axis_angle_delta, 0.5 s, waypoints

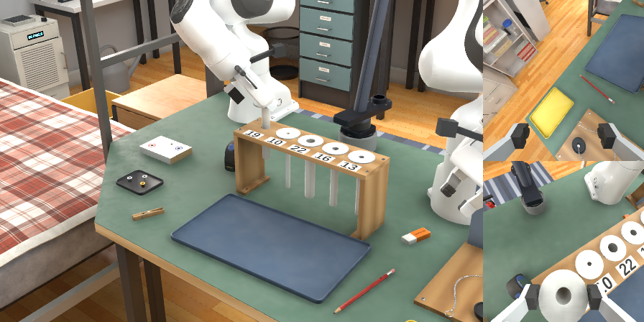R 318 -7 927, -54 27 -80, 40 92 4, 54. L 401 530 946, 63 -31 -71, -64 -73 -24, 80. Camera 1183 962 1467, -56 -68 -47, -76 65 -3

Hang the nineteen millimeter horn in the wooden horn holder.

right position: 0.0 0.0 -4.9; rotation: 0.81 -0.56 -0.19 0.6; gripper: 7.0
left position: 0.0 0.0 0.0
